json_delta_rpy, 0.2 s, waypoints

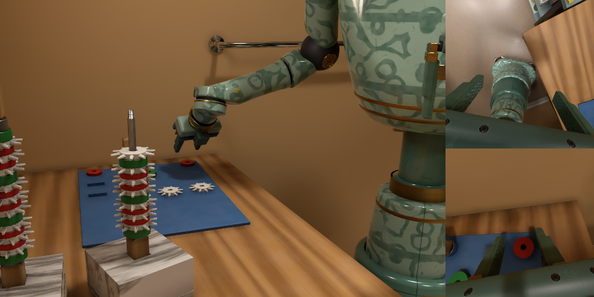R -117 -577 61, -51 -49 -71, -70 71 0, 49. L 349 4 282, 0 0 -100, -1 -100 0, 110. Base. Camera 977 -145 393, -92 -28 -28, -29 96 1

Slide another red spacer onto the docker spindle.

{"right": {"position": {"x": 2.3, "y": 0.7, "z": -19.9}}, "left": {"position": {"x": 0.1, "y": 0.0, "z": 0.0}}, "base": {"forward": -0.1, "left": 0.0, "turn_left": 0.0}}
